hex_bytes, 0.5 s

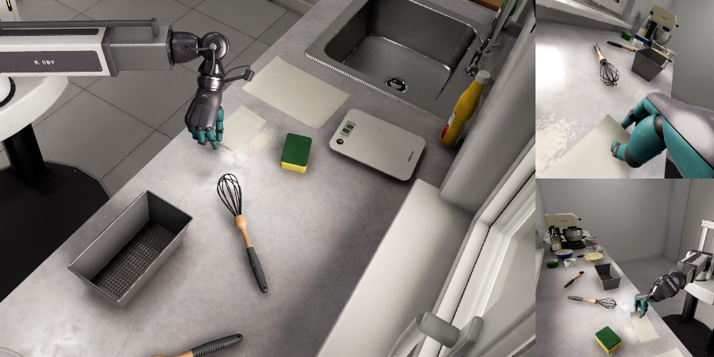R -21 984 889, 21 98 -7, -38 1 -93, 5, tips 16 26 123, 21 56 121, 7 36 87, -8 31 79, -18 32 70. Camera 1000, 9 78 62, 99 -11 0

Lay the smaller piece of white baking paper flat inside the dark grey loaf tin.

81880879B800800800FFF800800800800800800800800800800800800800800800
